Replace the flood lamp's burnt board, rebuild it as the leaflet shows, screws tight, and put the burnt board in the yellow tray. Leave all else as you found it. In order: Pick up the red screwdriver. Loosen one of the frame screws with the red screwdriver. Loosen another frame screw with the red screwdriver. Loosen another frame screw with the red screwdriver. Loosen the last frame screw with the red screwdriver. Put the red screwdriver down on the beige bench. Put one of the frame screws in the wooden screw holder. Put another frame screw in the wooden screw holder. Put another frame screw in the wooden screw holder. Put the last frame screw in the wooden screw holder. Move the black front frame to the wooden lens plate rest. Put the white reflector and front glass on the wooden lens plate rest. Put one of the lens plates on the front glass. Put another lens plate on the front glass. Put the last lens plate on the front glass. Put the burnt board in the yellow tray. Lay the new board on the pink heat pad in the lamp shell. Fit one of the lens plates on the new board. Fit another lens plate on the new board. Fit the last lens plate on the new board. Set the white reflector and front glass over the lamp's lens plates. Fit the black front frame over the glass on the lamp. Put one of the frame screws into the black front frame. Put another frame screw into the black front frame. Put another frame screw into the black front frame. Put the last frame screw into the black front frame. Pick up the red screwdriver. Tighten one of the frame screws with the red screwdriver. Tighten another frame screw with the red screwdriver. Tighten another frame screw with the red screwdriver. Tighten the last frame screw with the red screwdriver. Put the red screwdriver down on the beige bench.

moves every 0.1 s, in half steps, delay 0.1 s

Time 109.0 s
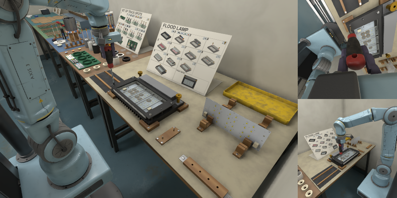C538 R449572420500600500585500553031e420506346

R516504502503406499500
R516504504503406499500
R514504507500406500500
R514504509502404501500
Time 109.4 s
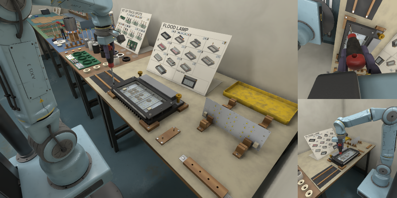C538 R452572420500600499530500595031e422506347

R512504509502422501500
R502498501502492501500
R491494495503562499500
R486492493503590499500
